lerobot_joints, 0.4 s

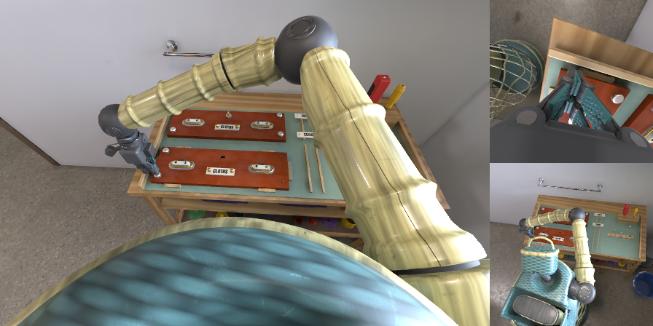R joints 101 -21 70 90 -79 -67 7, 442 431 68, 0 0 -100, 99 17 0, 0. Torso joints 658. Base. Camera 120 16 695, 55 13 -82, 22 -97 0
{"j1.pos": 100.7, "j2.pos": -20.8, "j3.pos": 70.2, "j4.pos": 90.1, "j5.pos": -79.0, "j6.pos": -66.7, "j7.pos": 7.0, "grip.pos": 0, "t1.pos": 658.3, "forward.pos": 0.0, "left.pos": 0.0, "turn_left.pos": 0.0}

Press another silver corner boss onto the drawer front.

{"j1.pos": 100.5, "j2.pos": -21.0, "j3.pos": 69.9, "j4.pos": 90.1, "j5.pos": -79.2, "j6.pos": -66.3, "j7.pos": 7.1, "grip.pos": 0, "t1.pos": 658.3, "forward.pos": 0.0, "left.pos": 0.0, "turn_left.pos": 0.0}
